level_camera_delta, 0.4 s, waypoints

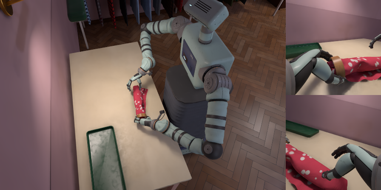R -57 1062 819, 1 85 -53, -99 -7 -13, 55, tips 13 5 105, 18 73 106, 3 73 105. L -8 1089 612, -22 66 72, 98 12 18, 57, tips 12 -5 105, 18 -75 106, 4 -74 104. Base. Camera 1133, 0 81 59, 100 0 0

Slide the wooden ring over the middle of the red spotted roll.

R531498389547503506500t500500500i500500500 L501500499500500500485t502472496i499519498m500510498 B500500500
